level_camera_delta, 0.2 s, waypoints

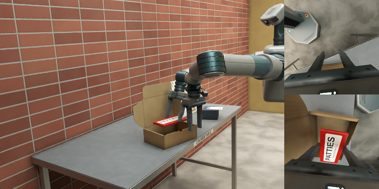R 159 489 1653, -27 94 -21, 60 0 -80, 100. L 251 481 1435, 0 100 0, -79 0 -61, 60. Base. Camera 624, -1 20 98, 100 6 0

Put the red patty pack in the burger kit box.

R500574501500501500484 L500500500500500500500 B500501500
